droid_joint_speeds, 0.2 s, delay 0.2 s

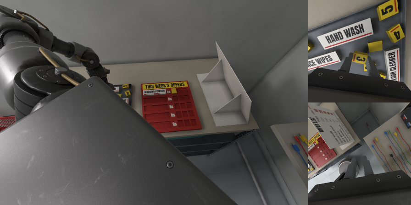R joints -55 147 68 82 -75 26 114, 624 -273 470, 23 19 -96, 47 -88 -6, 20. L joints 52 90 -101 107 -43 -13 -60, 243 585 43, 0 0 -100, 32 -95 0, 39. Torso joints 838. Base. Head 44 58. Camera 100 49 720, 38 37 -85, 70 -72 0

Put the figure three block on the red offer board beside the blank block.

[0.00, 0.00, 0.00, 0.01, 0.00, 0.00, 0.01, 0.82, 0.16, -0.27, 0.23, 0.06, -0.46, -0.03, 1.09, 0.72, 0.000, 0.000, 0.000, 0.00, 0.00, 0.00]
